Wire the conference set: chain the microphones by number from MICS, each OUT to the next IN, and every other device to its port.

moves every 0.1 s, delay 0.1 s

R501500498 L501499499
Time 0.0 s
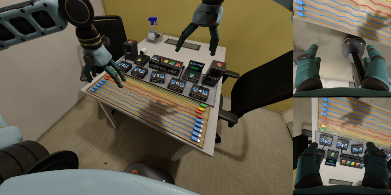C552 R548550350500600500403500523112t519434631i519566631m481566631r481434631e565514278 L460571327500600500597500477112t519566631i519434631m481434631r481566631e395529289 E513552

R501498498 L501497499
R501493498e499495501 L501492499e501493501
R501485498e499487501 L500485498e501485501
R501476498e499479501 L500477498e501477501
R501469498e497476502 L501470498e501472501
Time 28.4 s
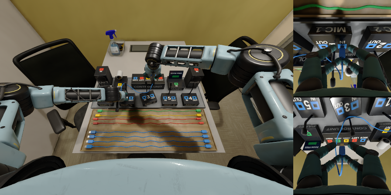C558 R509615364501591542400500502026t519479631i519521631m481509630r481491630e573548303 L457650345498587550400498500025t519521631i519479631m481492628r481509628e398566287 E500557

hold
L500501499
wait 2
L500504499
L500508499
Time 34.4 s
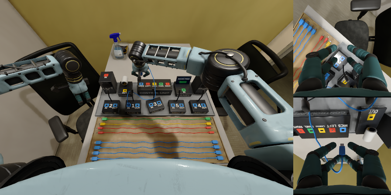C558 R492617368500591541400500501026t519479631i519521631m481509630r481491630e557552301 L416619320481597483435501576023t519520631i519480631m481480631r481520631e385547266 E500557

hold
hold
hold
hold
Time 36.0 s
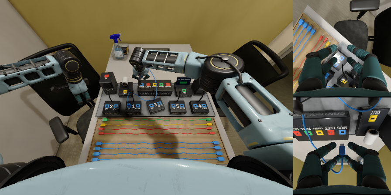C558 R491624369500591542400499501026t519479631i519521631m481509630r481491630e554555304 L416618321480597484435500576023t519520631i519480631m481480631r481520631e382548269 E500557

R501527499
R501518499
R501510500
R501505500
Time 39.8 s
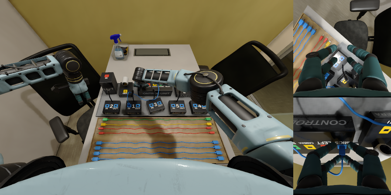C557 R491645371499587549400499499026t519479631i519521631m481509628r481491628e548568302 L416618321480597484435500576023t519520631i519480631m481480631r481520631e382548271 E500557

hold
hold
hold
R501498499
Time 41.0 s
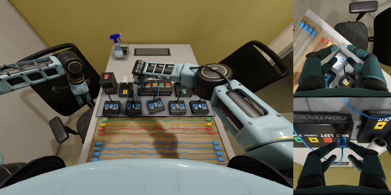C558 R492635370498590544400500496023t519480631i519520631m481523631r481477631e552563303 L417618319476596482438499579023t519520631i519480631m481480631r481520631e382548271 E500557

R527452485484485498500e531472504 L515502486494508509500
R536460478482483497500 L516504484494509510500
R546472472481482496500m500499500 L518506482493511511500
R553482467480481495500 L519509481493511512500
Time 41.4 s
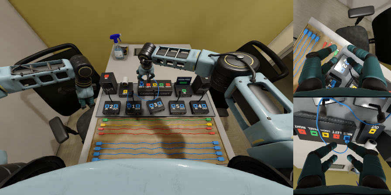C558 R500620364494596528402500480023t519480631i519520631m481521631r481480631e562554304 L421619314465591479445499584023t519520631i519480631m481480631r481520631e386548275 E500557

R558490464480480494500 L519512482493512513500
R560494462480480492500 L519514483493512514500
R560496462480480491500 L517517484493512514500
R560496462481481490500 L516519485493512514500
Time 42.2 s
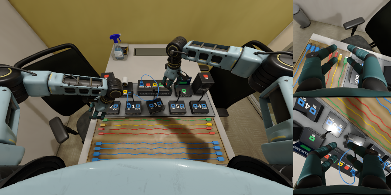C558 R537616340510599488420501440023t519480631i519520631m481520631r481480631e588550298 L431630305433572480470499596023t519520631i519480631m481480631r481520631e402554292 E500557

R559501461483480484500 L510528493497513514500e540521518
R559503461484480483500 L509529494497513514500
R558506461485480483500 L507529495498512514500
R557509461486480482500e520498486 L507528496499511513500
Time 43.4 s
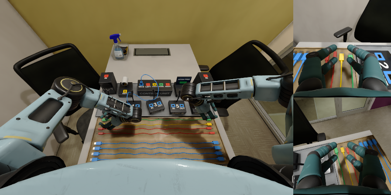C558 R590634306577561483478501403023t519480631i519520631m481520631r481480631e604553287 L436652303409542499500500600023t519520631i519480631m481480631r481520631e431574299 E500557

R512550486498483483500 L498504499
R506542491499486487500 L498503499
R503530494499490491500
R502519496500494495500
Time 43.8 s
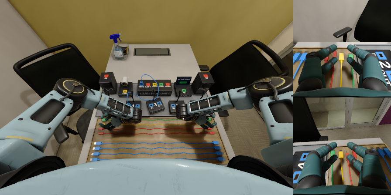C558 R595649302589545496495500400023t519480631i519520631m481520631r481480631e595565292 L435653303409542500500500600023t519520631i519480631m481480631r481520631e432575299 E500557

R502510497 L499500499
R502505499
hold
L499500499
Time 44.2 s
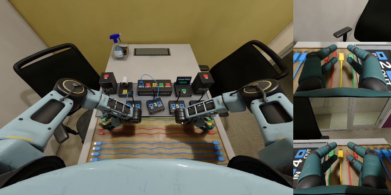C558 R596653302591542499499500400023t519480631i519520631m481520631r481480631e592570292 L435653303409542500500500600023t519520631i519480631m481480631r481520631e432576299 E500557

R500500499
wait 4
R498499499 L498500500
hold
hold
hold
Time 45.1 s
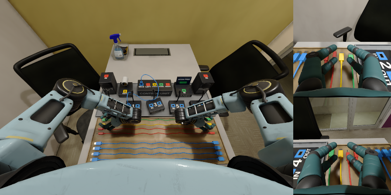C558 R596653302590543499499500400023t519480631i519520631m481520631r481480631e592570292 L435654303409542500500500600023t519520631i519480631m481480631r481520631e432576299 E500557

hold
R499504500t500506500i500495500m500495500r500505500 L500502499t500496500i500504500m500505500r500494499
R498509501500499500500 L500506498
R497515502500498499500t500506500i500495500m500495500 L500511498t500496500i500504500m500505500r500494500
R497518503i500496500m500496500r500505500 L499515498501500499500t500496500i500504500m500504500r500496500
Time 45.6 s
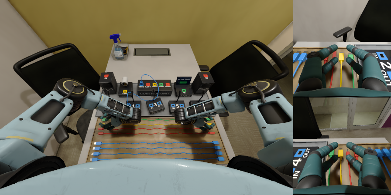C558 R595655302590543499499500400016t519484631i519517631m481517631r481483631e592571292 L435654303409542500500500600018t519517631i519483631m481483631r481517631e432576299 E500557

R497517502t500511496i500484494m500484494r500516494 L499516498t500499500i500501500m500501500r500499500
R499514501500499500500t500501500i500498500m500498500r500503500 L499515498t500488495i500518492m500518492r500482492
R500511500 L499511499t500498500i500502500m500502500r500499500
R502509500 L499509499t500489495i500517492m500518491r500482491
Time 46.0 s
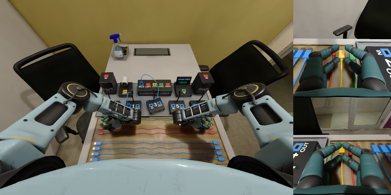C558 R595660303591542501501500400000t519492630i519507629m481507629r481493629e588575292 L435659302409542500500500600007t519512630i519488630m481489630r481510630e433579297 E500557

R503506499r500497501 L498507499t500504502i500495503m500496502r500504502
R505503499t500499500 L498506499i500494503m500494502r500506502
R506501499 L496504499m500494503r500506503
R507500499 L496503499t500502501m500495502
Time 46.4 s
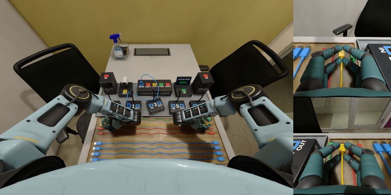C558 R596663303591542501501500400008t519488631i519512631m481512631r481488631e587576292 L434662302409542500500500600003t519510630i519492629m481492629r481509629e434581297 E500557

R506499499 L495501499
R505499499 L496500499m500499500
hold
R502500499
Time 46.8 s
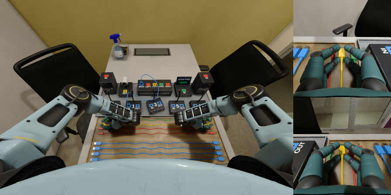C558 R598663303591542501501500400008t519488631i519512631m481512631r481488631e589576292 L433663302409542500500500600008t519512631i519488631m481487631r481512631e433581296 E500557

Rm500501500
hold
Rm500502501
hold
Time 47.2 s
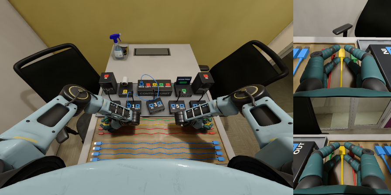C558 R598663303591542501501500400008t519488631i519512631m481512631r481488631e589576292 L433663302409543500500500600008t519512631i519488631m481488631r481512631e433581296 E500557

Rt500504498i500495498m500496498r500505498 Lt500497499i500505498m500505498r500493497
Rt500514493i500480490m500480490r500520490 Lt500486494i500521490m500521490r500477489
Rt500523487i500466478m500467478r500533478 Lt500476485i500536475m500536475r500463474
Rt500525483i500464470m500460468r500539468 Lt500473482i500537468m500541466r500459465
Rt500523485i500467472m500462469r500538469 Lt500478486i500532475m500538471r500462471
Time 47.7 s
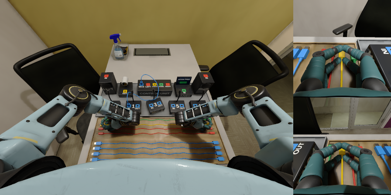C558 R598663303591542501501500400000t519494628i519504628m481509629r481491629e589576292 L433663302409542500500500600000t519506628i519496628m481491630r481508630e433581296 E500557

Ri500468473m500462470r500538470 Lt500480488i500530477m500536474r500464473
Rt500522486i500468474m500463471r500537471 Lt500481489i500528479m500535476r500466475
Lt500482490i500527481m500533478r500467477
Rt500521487i500469475 Lt500483490i500526482m500532478r500468478
Rm500463472r500537472 Lt500484491i500524484m500530480r500470480
Rm500464472r500536472 Lt500501500i500504499m500511495r500488493
Lt500515503i500483503m500517489r500485490
Ri500469476 Li500483503
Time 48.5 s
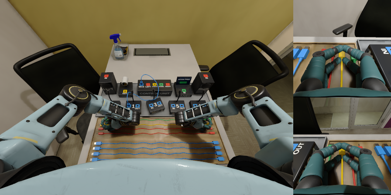C558 R598663303591542501501500400000t519495628i519504628m481509630r481491629e589576292 L433663302409542500500500600000t519507628i519496628m481491630r481508630e433581296 E500557

Lm500517490
Lm500516491
Rr500536473 Lr500485491
hold
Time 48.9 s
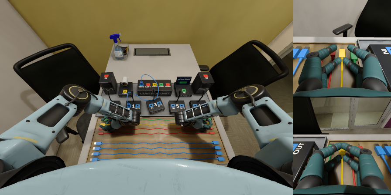C558 R598663303591542501501500400000t519495628i519504628m481509629r481491629e589576292 L433663302409542500500500600024t519520631i519480631m481491629r481509629e433581296 E500557

Rm500464473
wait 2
Rt500488503i500506501m500483489r500517489
Rt500484503i500517503m500482489r500518489
Rt500486503
Ri500513503
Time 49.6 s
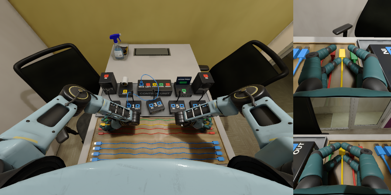C558 R598663303591542501501500400005t519487630i519508628m481509629r481491629e589576292 L433663302409542500500500600025t519521631i519479631m481491629r481509629e433581296 E500557

Rm500483490r500517490
hold
hold
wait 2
R499493500500501502500 L500494499
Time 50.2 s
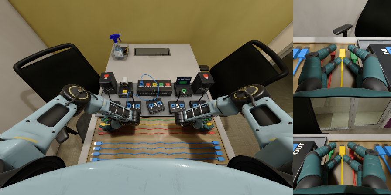C558 R598663303591542501501500400025t519479631i519521631m481509629r481491629e589576292 L433663302409542500500500600025t519521631i519479631m481491629r481509629e433581296 E500557

R498485500500503504500 L500487499500499499500
R497472501501507507500 L499477500500497498500
R495460502501511510500 L499467500500495495500
R491448504502515514500 L500456500501491492500e473464508
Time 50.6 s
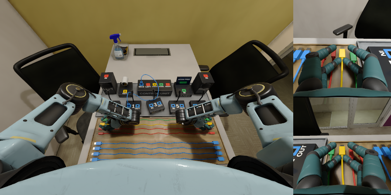C558 R598659303589545498498500400025t519479631i519521631m481509629r481491629e592572291 L433659302410543499499500600025t519521631i519479631m481491629r481509629e431579297 E500557

R487439506502518517500 L501447501502487488500
R483435509504521519500 L503441502503482484500
R480434512505522520500e528460481 L504439504503479481500e458449496
R475436517506523521500e521466484 L506438507505476480500e461448492
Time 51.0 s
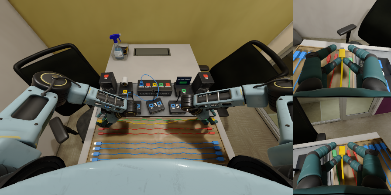C558 R594642305578561484480501402025t519479631i519521631m481509629r481491629e603558287 L433644303417554489487499599025t519521631i519479631m481491629r481509629e420566299 E500557

R471439521507523521500e512479490 L508439511506475479500e464448488
R466444525509523520500e506477493 L510442515508475479500e467451484
R463449529510523520500 L511445520509475479500
R459454532512523519500 L512449525511475480500
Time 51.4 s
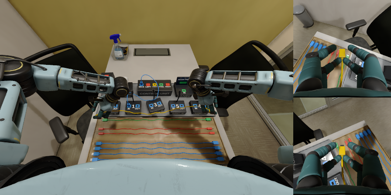C558 R585623311556579473455501411025t519479631i519521631m481509629r481491629e609549282 L436625306437573474461499592025t519521631i519479631m481491629r481509629e407549296 E500557

R456460535513523518500 L513453530512475480500
R454466537514523517500 L513459536514475481500
R452472539515523517500 L513465541515475482500
R451478541516523516500 L513472546516475484500e496490495
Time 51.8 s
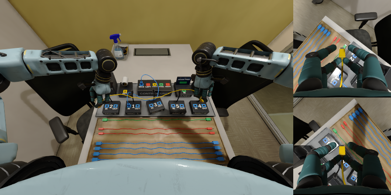C558 R571609322531591474434501425025t519479631i519521631m481509629r481491629e607544284 L441610315464588471436499577025t519521631i519479631m481491629r481509629e400541290 E500557

R450482542517523515500 L514478549518475485500
R449487543518522513500 L515486551519475487500
R448491543519522512500 L516492553520475488500
R448495543519522511500 L517501552521476489500
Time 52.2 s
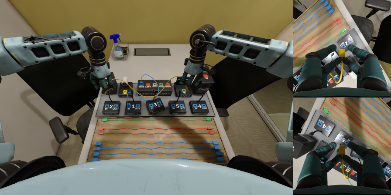C558 R554603337510599486417500445025t519479631i519521631m481509629r481491629e602542289 L447602331487597481417500556025t519521631i519479631m481491629r481509629e399539288 E500557

R447498544520522510500 L519509551522476490500
R447503543521521508500 L520519547523476492500
R447507542521521507500e465501519 L520528542523476494500
R449515539521521506500 L518539533522478495500
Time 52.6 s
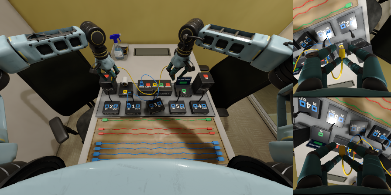C558 R537602352498600506406500467025t519479631i519521631m481509629r481491629e593543295 L453604349500600503405500530025t519521631i519479631m481491629r481509629e401541290 E500557

R453524535521520505500 L515548524520481496500
R460536528519518504500 L511556514516485497500
R468546521517515503500 L508559507513488498500
R479554513513512501500 L505558501
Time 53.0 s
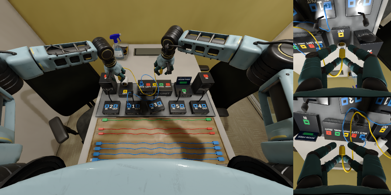C558 R521608364497596528401500489025t519479631i519521631m481509629r481491629e582545300 L458618359502597525400500507025t519521631i519479631m481491629r481509629e404547293 E500557

R487557505510508501500 L503553498505496500500e508522504
R494552500 L502544496e510518505
R497544498504502500500 L501533496
R500531498 L501522497501500500500
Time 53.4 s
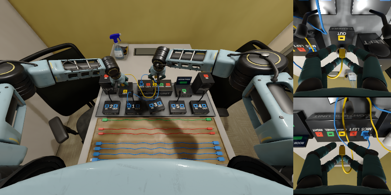C558 R515625368499592540400499501025t519479631i519521631m481509629r481491629e575552302 L459635360501595531400500500025t519521631i519479631m481491629r481509629e406554294 E500557

R500520499 L501513499
R500511500 L500507500
R501506500
R501502500 L500501500
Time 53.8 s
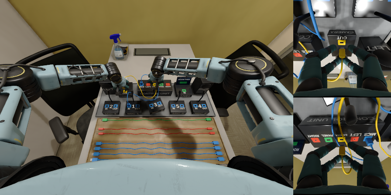C558 R515634368500591541400499501025t519479631i519521631m481509629r481491629e573557302 L459641360501595532400501500025t519521631i519479631m481491629r481509629e407557295 E500557

hold
hold
hold
hold
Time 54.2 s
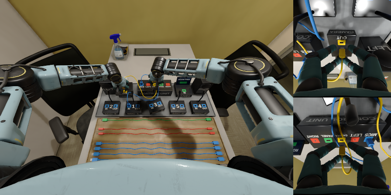C558 R515634369500591541400499501025t519479631i519521631m481509629r481491629e573557302 L459642360501595532400501500025t519521631i519479631m481491629r481509629e408557295 E500557

hold
R501500499 L501499498
hold
hold
R501499499 L501499499
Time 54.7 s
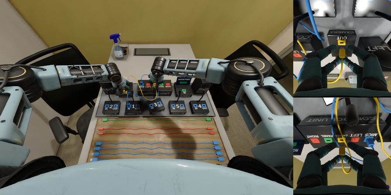C558 R515634369500591541400499501025t519479631i519521631m481509629r481491629e573557302 L459642360501595532400501500025t519521631i519479631m481491629r481509629e408557295 E500557

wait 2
R502505497503498501500 L501506497504500500500
R503511495505497501500 L502512496507500501500
R503514495 L502514495507500501500
R502513497 L502513495
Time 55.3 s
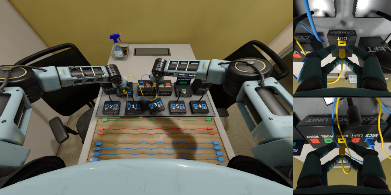C558 R516636368499590543400499500025t519479631i519521631m481509629r481491629e574558302 L459643360500594535400500500025t519521631i519479631m481491629r481509629e407558295 E500557

R501511499 L501510496
R500508501 L500507497
R500506502 L500504499
R500505503 L501502499
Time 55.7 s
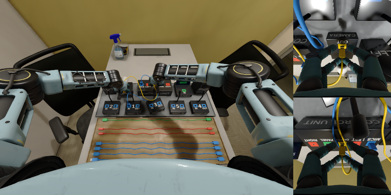C558 R516640368498589545400499499025t519479631i519521631m481509629r481491629e574560302 L460647359500592539400500500025t519521631i519479631m481491629r481509629e408560294 E500557

R500505504 L501502501
R500505504 L501503502
R501504502 L500504503
R501504499 L500505503
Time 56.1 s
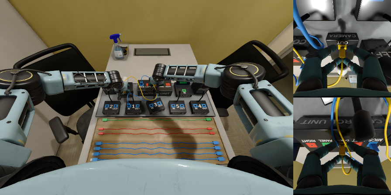C558 R516642370498589545400499499025t519479631i519521631m481509629r481491629e573562302 L460648359500592539400500500025t519521631i519479631m481491629r481509629e408561295 E500557

L500504500
R501504498 L501504496
L500503495
L500503496
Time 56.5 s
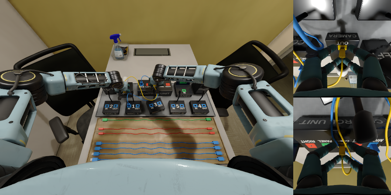C558 R516642370498589545400498499025t519479631i519521631m481509629r481491629e572562302 L460650360500592539400500500025t519521631i519479631m481491629r481509628e409562295 E500557

L500503498
hold
hold
R501505500 L500505499
R501509500 L500509499
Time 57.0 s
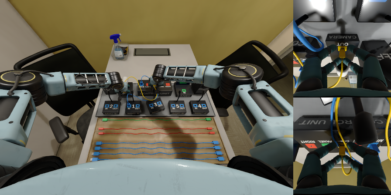C558 R516643370498589546400498499025t519479631i519521631m481509628r481491628e572562302 L460650360500592539400500500025t519521631i519479631m481491628r481509628e409562295 E500557

R501512499 L500512499
R501514499 L500513499m500516491
R501516500 L500515500
R501518500r500517490 L500515500
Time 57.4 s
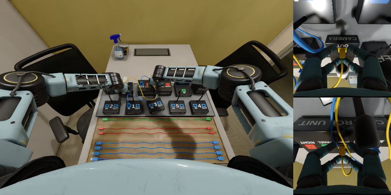C557 R516644371498589546400498499025t519479631i519521631m481509628r481491628e572563303 L460652360500592540400500500025t519521631i519479631m481492628r481510628e409563296 E500557

R501516501 Lm500516491
hold
R502510501 L500510500
R502506501e498498501 L500505500
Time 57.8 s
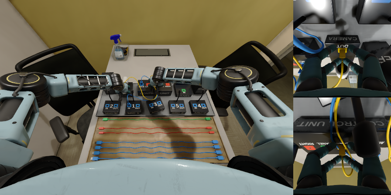C557 R515645372498588547400498498025t519479631i519521631m481509627r481491627e571565304 L460652362500591541400500500025t519521631i519479631m481492627r481510627e410564298 E500557

R502501501 L500501500
R502497501 L500497500
L500496499
R502497500
